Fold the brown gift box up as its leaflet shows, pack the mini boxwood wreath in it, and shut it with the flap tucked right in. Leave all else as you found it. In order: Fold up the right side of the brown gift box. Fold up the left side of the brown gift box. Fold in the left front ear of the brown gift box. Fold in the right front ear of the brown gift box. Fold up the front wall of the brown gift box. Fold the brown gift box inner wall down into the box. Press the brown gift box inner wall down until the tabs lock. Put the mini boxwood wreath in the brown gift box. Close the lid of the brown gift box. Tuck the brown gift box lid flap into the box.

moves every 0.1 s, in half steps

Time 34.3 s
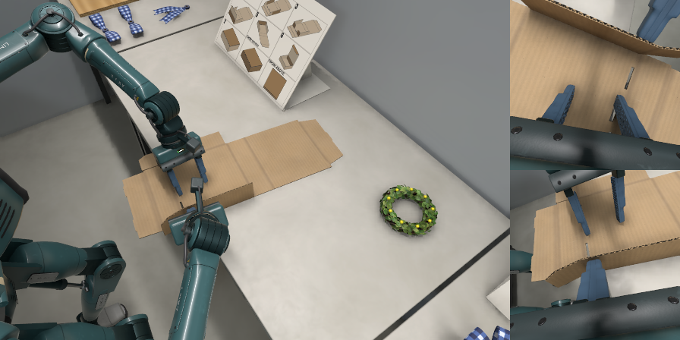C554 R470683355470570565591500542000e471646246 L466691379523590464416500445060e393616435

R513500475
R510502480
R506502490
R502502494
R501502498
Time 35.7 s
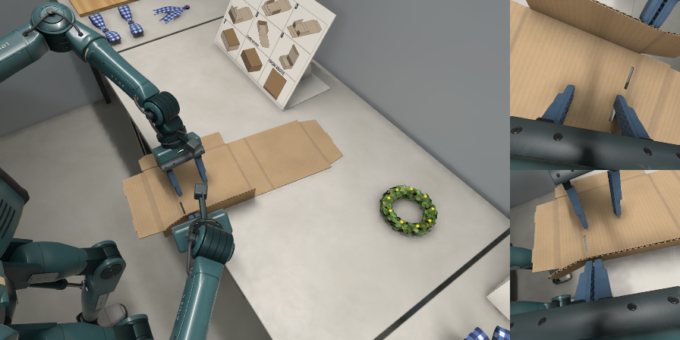C554 R472682352470571564591500542006e470645243 L466691378523590464416500445061e393616435

R509464504490500494500 L495476502498498499503
R512460507486500492510 L492464510498500499492
R515468515485500494500 L488468512496500498500
R516480524485500494523 L485474515497500497490
R514492540485500494500 L482482518497502497500
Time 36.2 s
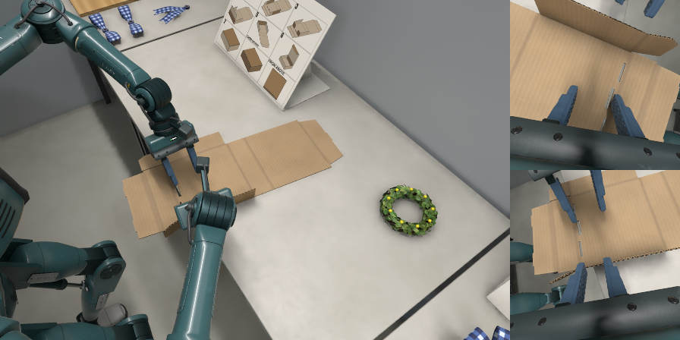C554 R475674356475581554591500542031e475640251 L463683382525589462417500445052e388613439

R511494557485500494515 L476488522494504498491
R510498565485500494500 L467492532491508496500
R506502563488500493510 L460494540489510495490
R501506565490500494500 L452494543490512494500
R500512567492500494507 L449492544488512493490
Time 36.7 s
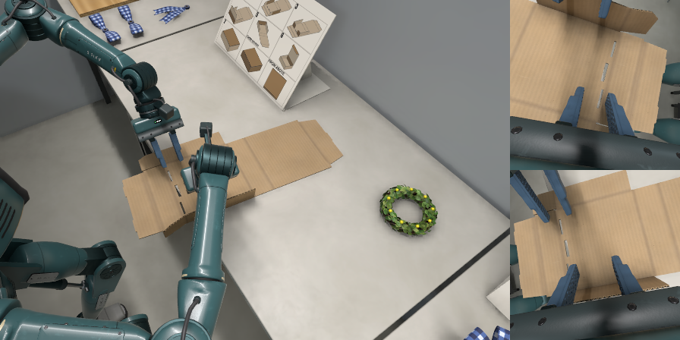C554 R477675374479588543591501542054e480638274 L452681391526584453412500452029e374617447

R500520567493502495500 L447494545487512495500e427520526
R498528562493502497503 L449496546487510495493
R497530549 L455498542489508495500
R496532535499500497500 L459500535491506496494
R497538518 L465504531493504497500
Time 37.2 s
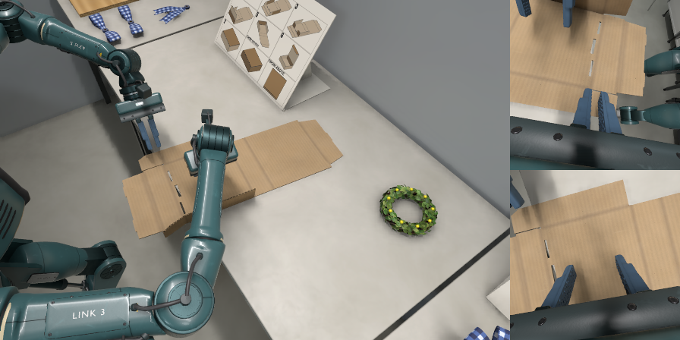C554 R476682387482590539591500542060e478640290 L440680403526577442409500459012e355622452

R496542509e495510507 L467508532493502497497
R500538504500500500500 L468512530493500497500
R501530503 L470516526493500497493
R500526500 L472520525493500497500
R500518500 L477518525493500497500
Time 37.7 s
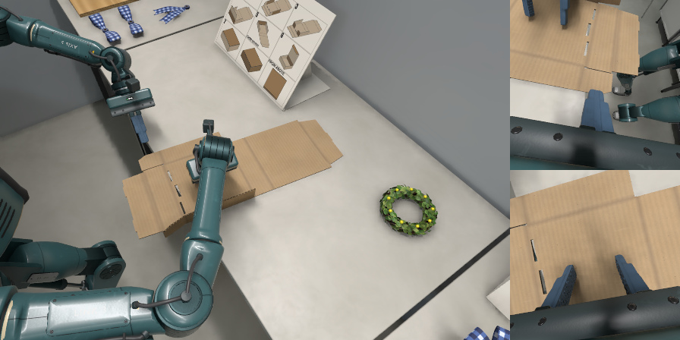C554 R476691388481590539591500542060e477643292 L431684410528572437409500459000e344626453

R500510500 L481516520494498498500
L488514514
L494508508
hold
L500500500
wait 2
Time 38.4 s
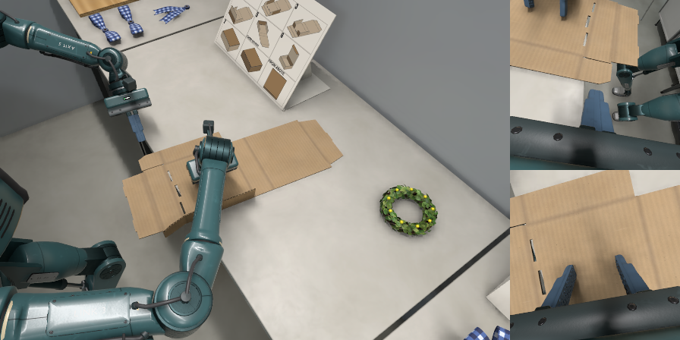C554 R476691388481590540591500542060e477643291 L429686413529571436409500458000e340627453

R497508497 L502504501498500499500
R492508494 L503506499
R485508489 L501510498
R482508486 L502512496
R479510483 L502514496
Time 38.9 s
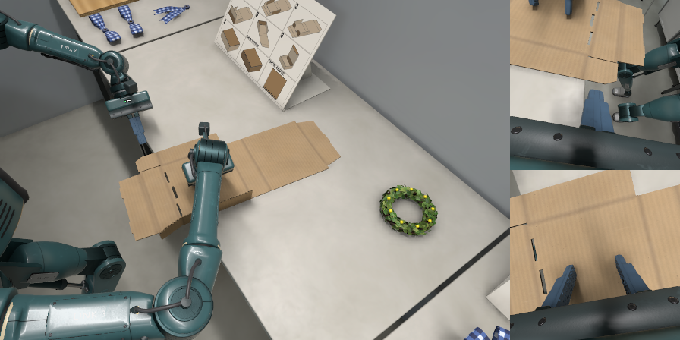C554 R474691386482590540591500542059e478644290 L429688413530570435409500458000e341628453

R479510483 L502514496
R478510485 L502512496
R478510485 L503512497
R478510485 L503512497
R478510486 L502512496
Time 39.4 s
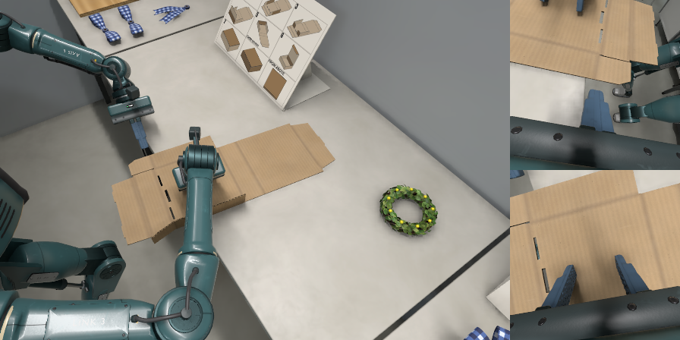C554 R468691383482590540591500542059e478644286 L430692411530570435409500458000e342629453

R481510488 L502512496
R487510490 L501508498
R492510494 L501504498
L500502500
hold
hold
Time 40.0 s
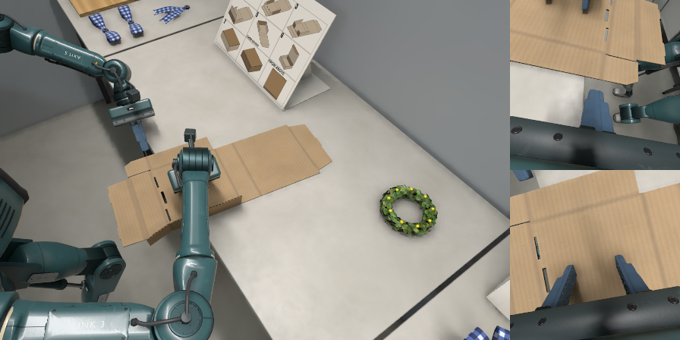C554 R467691382482590540591500542060e478644284 L430693411530570435409500458000e343630453

R497510497 L503502497
R497512497 L506506492
L508510486
R499514497 L509514484
L510514482e515500500
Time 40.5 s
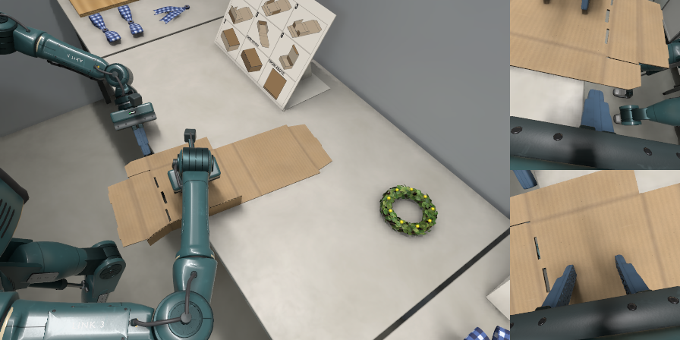C554 R467691382482590540591500542060e478644284 L431695408530570435409500458000e345631453

R497516497 L510512482
L510510487
L506512490499498502500
L504508491
L503502493
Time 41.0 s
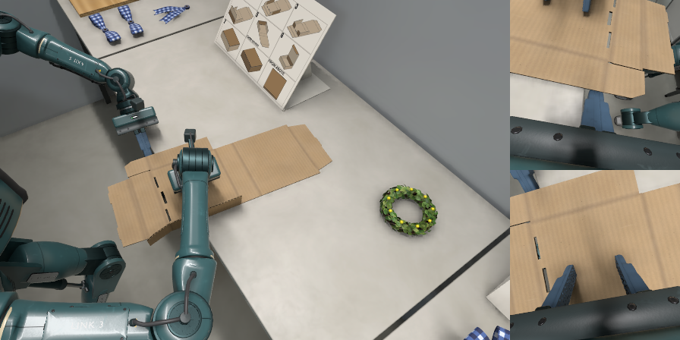C554 R467691382482590540591500542060e478644284 L433696406531570436410500457000e347631453

L502494494
L503486497
L505478493
L506472492
L510470487
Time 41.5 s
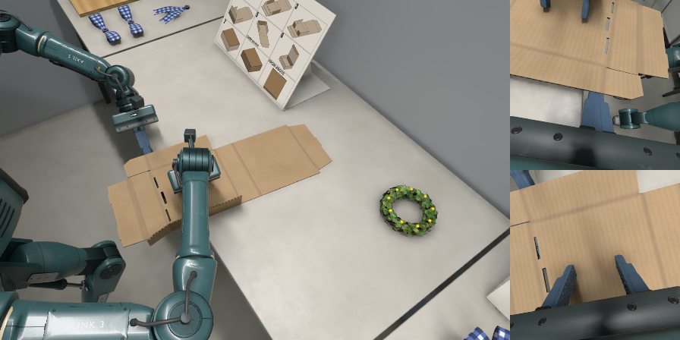C554 R466691381482590540591500542060e478644284 L433693405530571436409499458000e347630453

R498516499 L512468486
L515470480
L517472479
L518476477
L517480475
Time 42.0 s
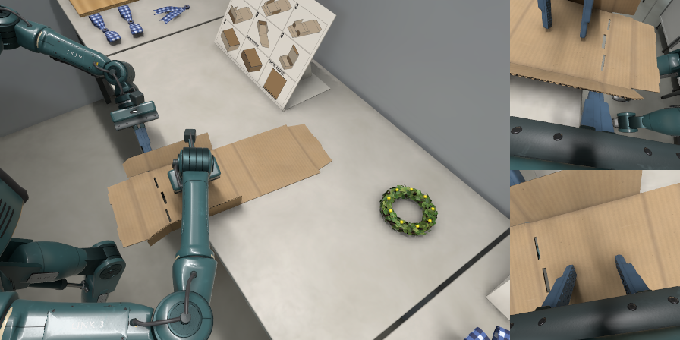C554 R467691381481590540591500542060e478644284 L436686401530571436409499458000e350627453

L517482475
L518488473e522490498
L517494470
L517500470
L515504474504502502500
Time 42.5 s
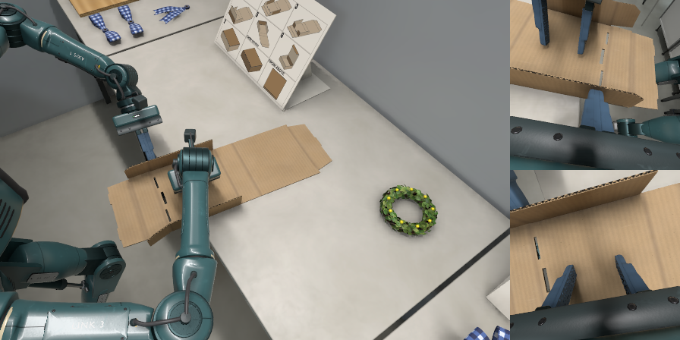C554 R467691381481590540591500542060e478644284 L440684394530571436409499458000e355626452

L514506478511500505500
L513508479517500507500
L512510481520500508500
L509510484522500509500
L507512488520500510500
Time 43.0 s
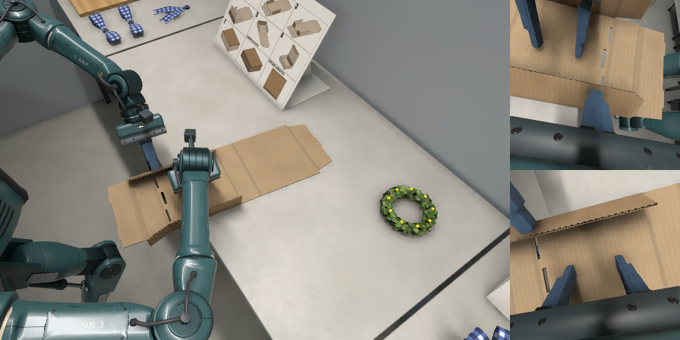C554 R467691381481590540591500542060e478644284 L442686389524582448409500458000e365620450

L506512490516500509500
L506514490513500505500
L506514492509500504500
L506512492505500504500
L505512493
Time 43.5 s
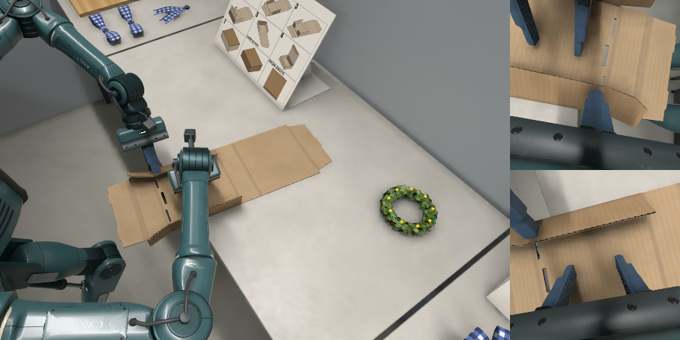C554 R467691381482590540591500542060e478644284 L443687388520588458409500458000e371616448

hold
L504510495500500500500
hold
hold
hold
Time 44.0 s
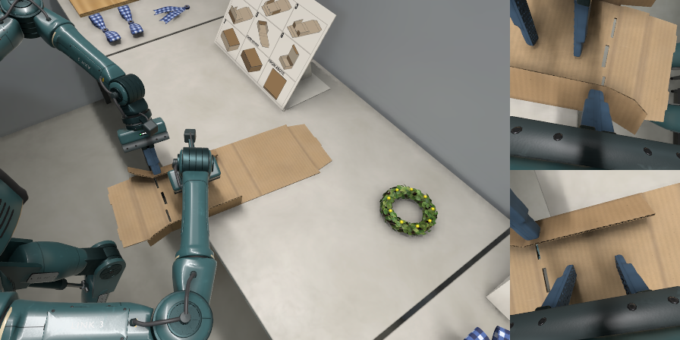C554 R467691381482590540591500542060e478644284 L443688388520589458409500458000e372616448

hold
hold
L503506497
hold
hold
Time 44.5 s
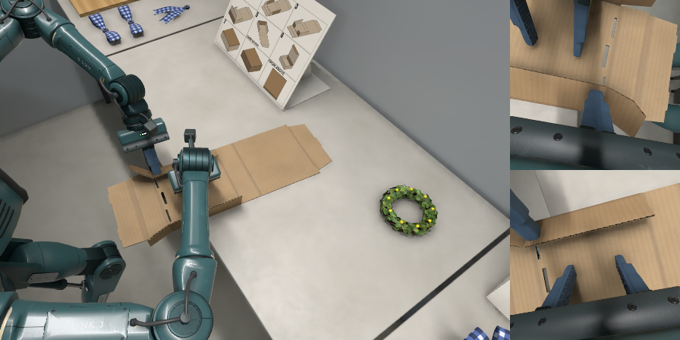C554 R467691381482590540591500542060e478644284 L443688387520589458409500458000e372616448

hold
hold
hold
hold
hold
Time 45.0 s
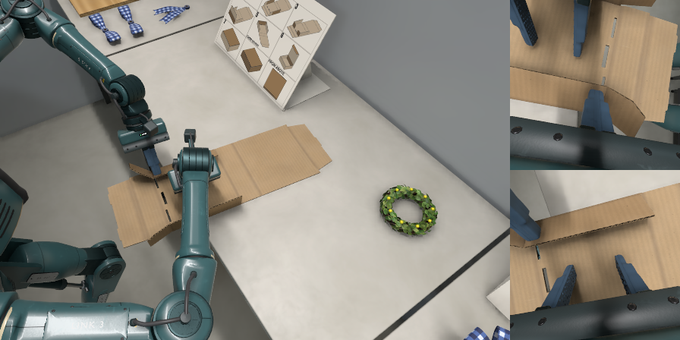C554 R467691381482590540591500542060e478644284 L443688387520589458409500458000e372616448

hold
L502500501494500498500
L501496503487500495500
L497490507480500492500
L495486513473500487500
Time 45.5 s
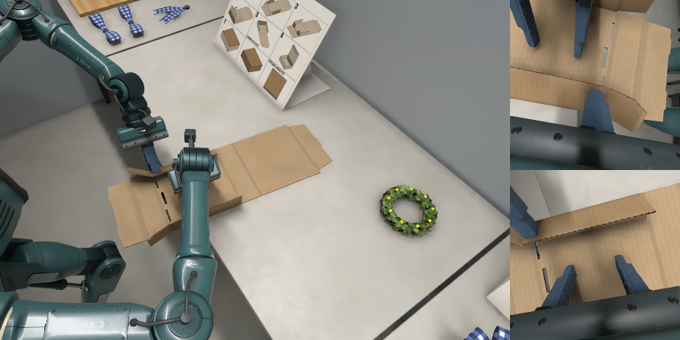C554 R467691381481590540591500542060e478644284 L443687388523584450409499458000e367619450

L492484520469500485500
L490486524471500486500
L488490530482500492500e456516508
L487494531
L489500528
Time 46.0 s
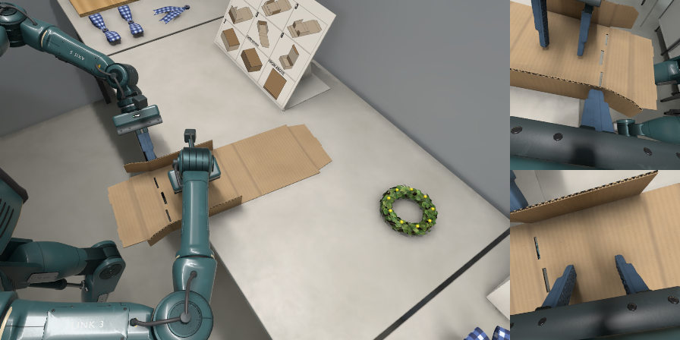C554 R467691381481590540591500542060e478644284 L439683395530570435409499458000e354625453

L487504525
L481506520506500502500
L474506515511500505500
L472506510515500506500
L474508505515500506500
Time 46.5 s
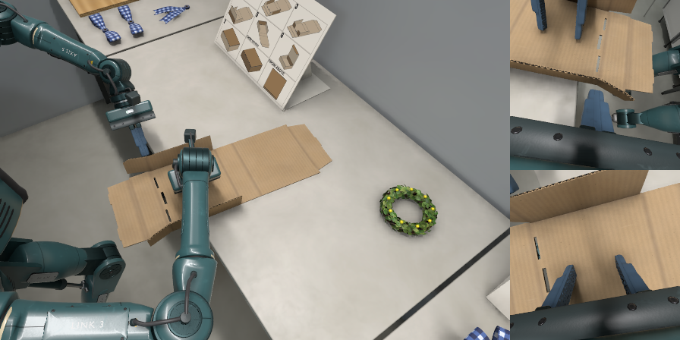C554 R467691381481590540591500542060e478644284 L433684399528575440409500458000e349624453

L475512498516500504500
L474516494518500503500
L475518492521500502500
L475518492519498501500
L484512496510498502500
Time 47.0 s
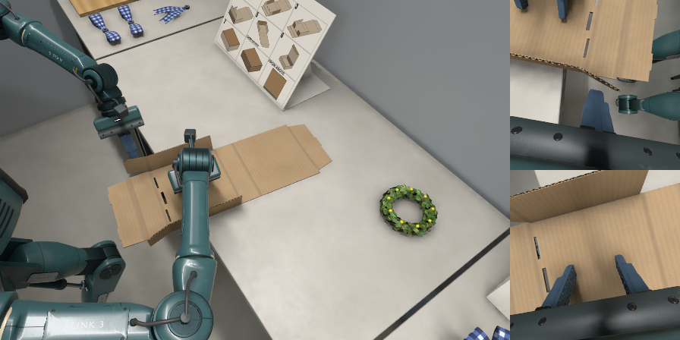C554 R467691381481590540591500542060e478644284 L426688398526585454410505458000e347621453

L496506500504500502500
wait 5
L502502501
hold
hold
hold
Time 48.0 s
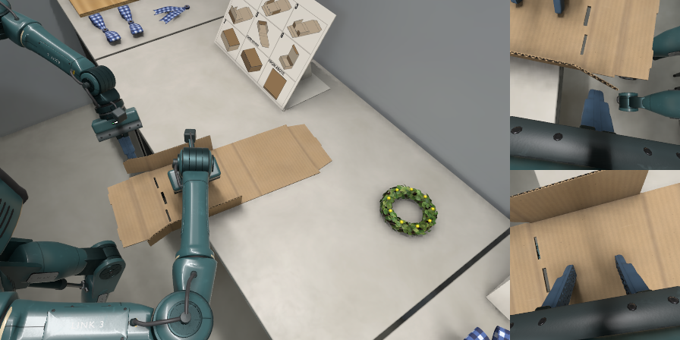C554 R467691381481590540591500542060e478644284 L426689398526586456410505458000e347621453

L502500490
L503498477502500501500
L503496471505500498500e520486498
L503496471509500495500
L505496472512500496500
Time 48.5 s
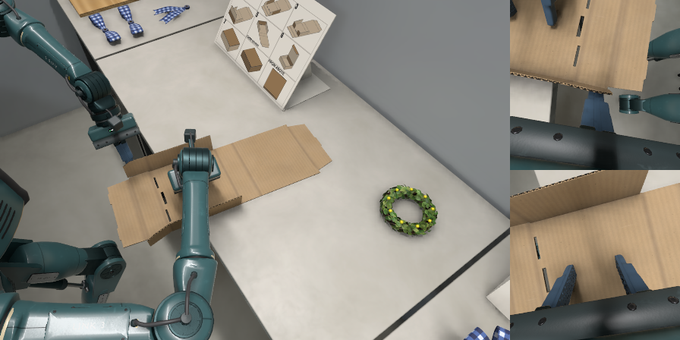C554 R467691381481590540591500542060e478645284 L426688391527588460410509458000e351618453

L509498473512498496500
L513498475512498496500
L517496475513498495500
L521496474513498495500
L526498478513498495500
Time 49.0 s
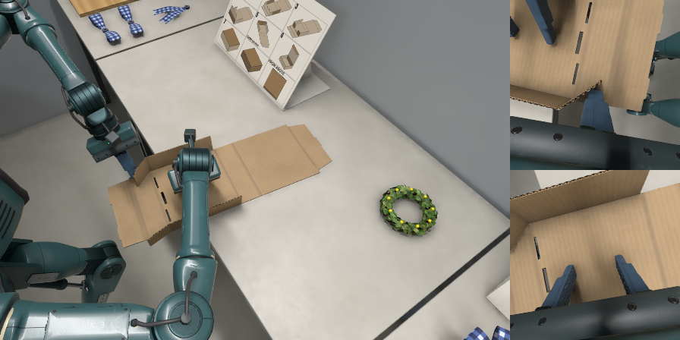C554 R467691381481590540591500542060e478645284 L430687384532591472411518458000e362615451

L532498485513498495500
L536496491512498496500
L536494497512498496500
L533494503513498495500
L531496509513498495500
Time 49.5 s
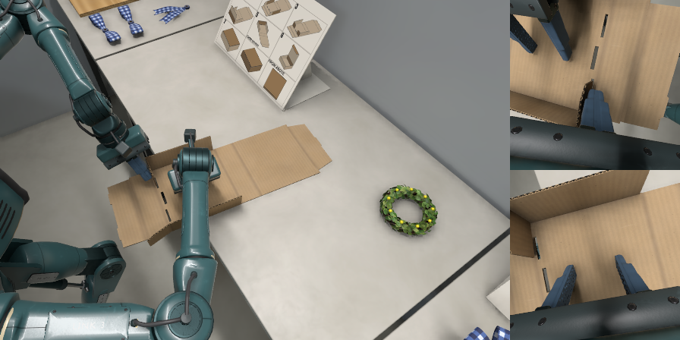C554 R467691381481590540591500542060e478645284 L439686382536592485413527459000e374612446

L528498511513498495500e525486487
L524502514512498496500
L521504517510496496500
L518504518510496496500
L516502520508498497500
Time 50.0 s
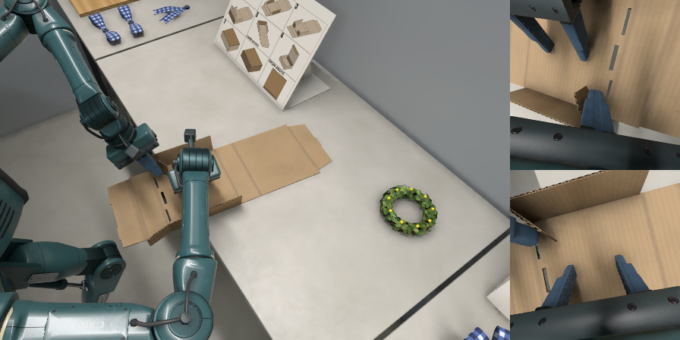C554 R467691381481590540591500542060e478645284 L445686386540592495415535460000e379610444

L514502519507498499500
L510502517505498498500
L506502511
L503502508
hold
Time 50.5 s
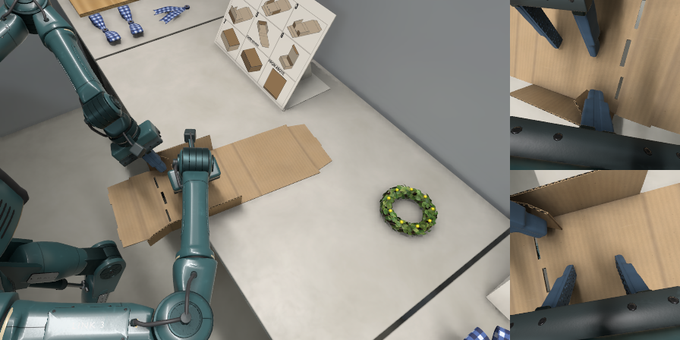C554 R467691381481590540591500542060e478645284 L447686390541591498416537460000e379610444

hold
hold
L503504503
L503504508
L503502508
L501502507
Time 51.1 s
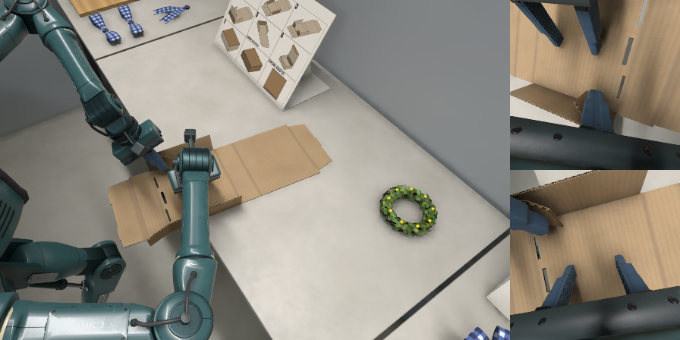C554 R467691381481590540591500542060e478645284 L447686390541591498416537460000e378610444

hold
hold
L502500501502500501500
hold
hold
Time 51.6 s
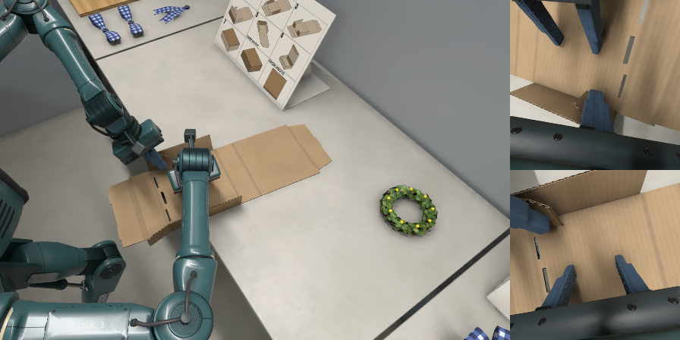C554 R467691381481590540591500542060e478645284 L447686391541591499416537461000e379610444

hold
L499502493
L495500485498500499500
L488498478494502504500
L481496473488502508500
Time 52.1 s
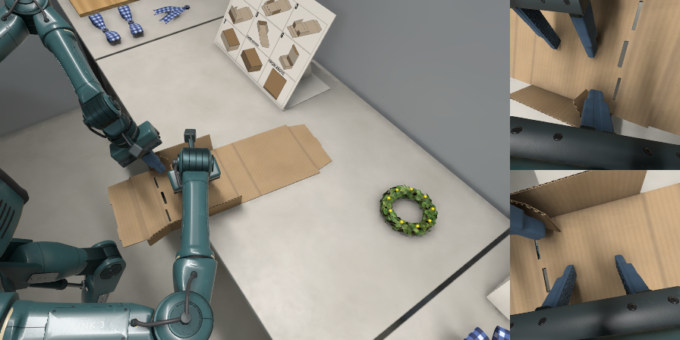C554 R467691381481590540591500542060e478645284 L446686388540592497415536460000e379610444

L477492473485502511500
L472490480484504513500e488492504
L472490489482504512500
L474490496481502509500
L472486499483502510500
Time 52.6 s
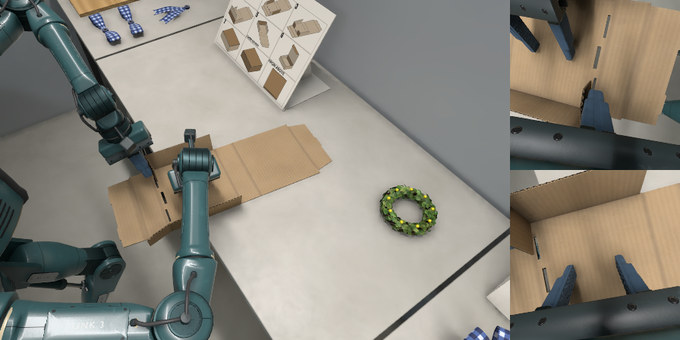C554 R466691381481590540591500542060e478644284 L438683383530593482412521458000e374610446

L471482501485502509500
L486476503488502508500
L502476505491502507500
L507486505496500505500
hold
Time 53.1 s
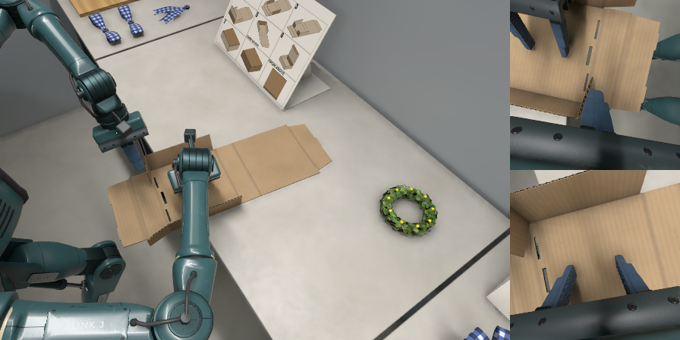C554 R466691381481590540591500542060e478644284 L435678384524593472410510458000e368610448

L502500501
hold
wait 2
L500494506494502500500
L497488512490502498500
L499490513489500500500
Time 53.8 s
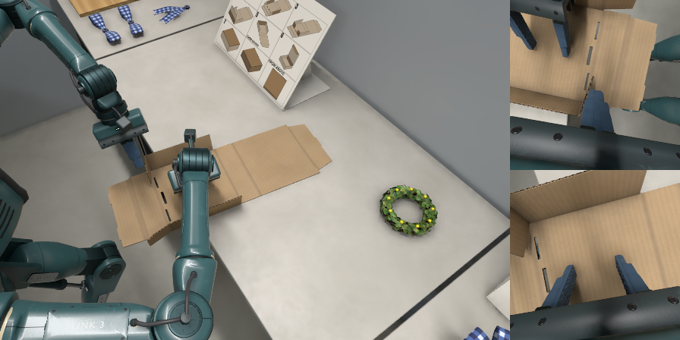C554 R466691381481590540591500542060e478644284 L435676385524592469410509458000e366610449

L505496513490500502500
L513502516492500503500
L516506518495500502500
L513510510
L509512499
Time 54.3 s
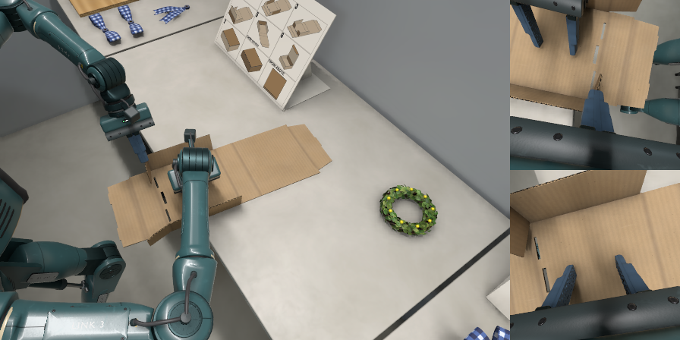C554 R466691381481590540591500542060e478644284 L437676389523590463410505458000e364613450

L506510492
L505508487
L508508486
L507508488
L506508490
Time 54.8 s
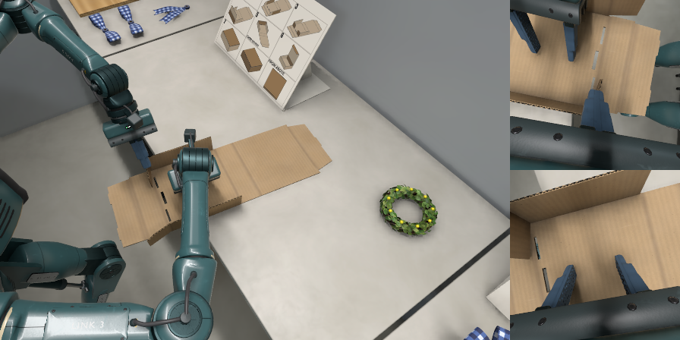C554 R466691381481590540591500542060e478644284 L439678385523590463410506458000e368613449

L505508493
hold
L503504499
hold
hold
R499504497498500499503 L501496503
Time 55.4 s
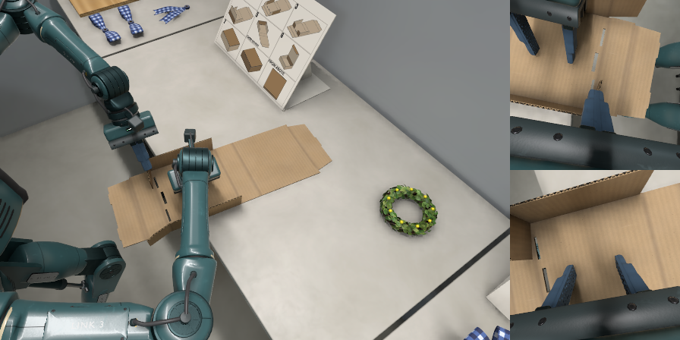C554 R466691381482590540591500542060e478644284 L440679385523590464410505458000e369614449

R500490496500500500494 L500488504
R502470490502500501500 L498480506
R504452486504498502489 L502478505499502502514
R506452481504498502500 L520486510498500504511e513490495
R506458474506500502492 L541496515498500506524
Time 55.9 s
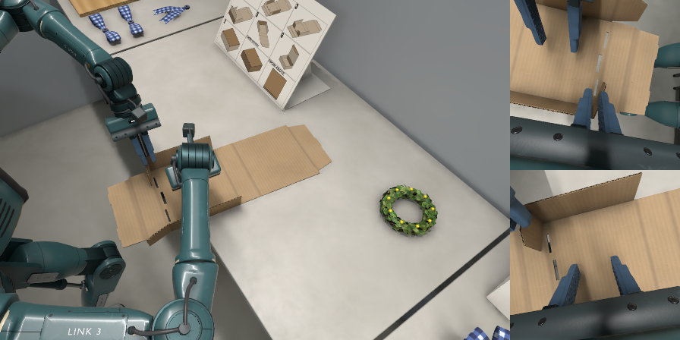C554 R467682378480589542590500543043e479641281 L443674387521590463409503458012e369612448

R504460458507500505500 L551500517496500505500
R501464444507500505491 L555500519496500505523
R500466433507500503500 L558500511
R496472427507498503490 L562506497502500501518
R492482425505498504500 L563514485
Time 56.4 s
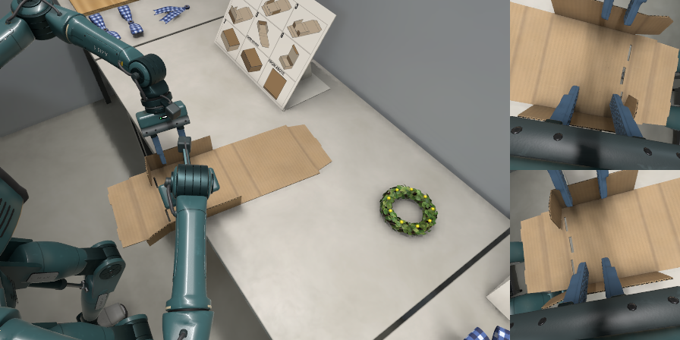C554 R467673361477585548590500543021e478638262 L459675389518590461409500458052e381614444

R487492427504500502488 L563520478500500500512
R479502426503500499500 L557524478
R471508423503500499488 L550526479
R471514429501500498500 L536530482
R474518444499500497500 L522534488
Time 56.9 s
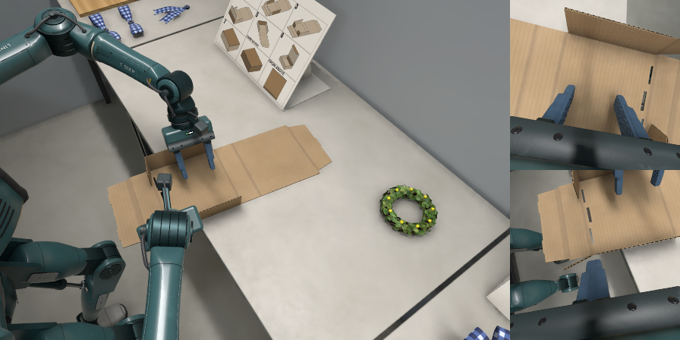C554 R461674341479584550591497542000e470636240 L471682383517590461409499458060e394619435

R478520465499500497500 L513538490e514512488
R481524479499500497500 L510538491
R483528489499500497500 L506532496
R483534493499500497500 L503526499
R483540499499500497500 L500518500
